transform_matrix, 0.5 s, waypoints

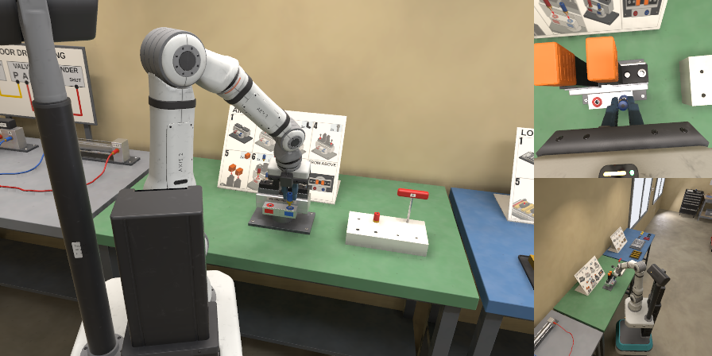R 307 -309 119, 31 -13 -94, -38 -93 0, 16. Base. Camera -727 -76 678, 89 -14 -43, -15 -99 2
matrix: 0.871 -0.379 0.312 0.307 -0.356 -0.925 -0.130 -0.309 0.337 0.002 -0.941 0.119; gripper: 0.016
base: 0.000 0.000 0.000

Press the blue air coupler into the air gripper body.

matrix: 0.871 -0.380 0.311 0.310 -0.357 -0.925 -0.130 -0.311 0.337 0.002 -0.942 0.107; gripper: 0.000
